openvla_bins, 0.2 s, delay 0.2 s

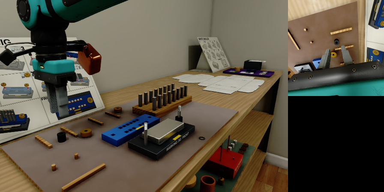R -207 33 482, 2 96 28, -77 -17 62, 32. Camera 258, -1 -96 -28

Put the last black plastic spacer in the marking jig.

128 129 129 128 128 128 74
